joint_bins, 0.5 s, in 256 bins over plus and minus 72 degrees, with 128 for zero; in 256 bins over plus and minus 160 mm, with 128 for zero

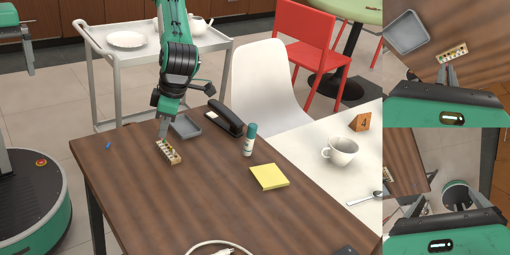R joints 112 2 -96 77 -68 90 -106, 568 104 1058, 0 0 -100, 0 -100 0, 110. L joints 97 61 -109 86 102 -79 -105, 605 443 843, -7 -11 -99, 80 -60 1, 5. Torso joints 550. Camera 1239 84 1386, -66 47 -58, 52 85 8

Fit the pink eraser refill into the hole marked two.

128 128 128 128 128 128 128 255 118 124 133 103 153 119 115 0 128
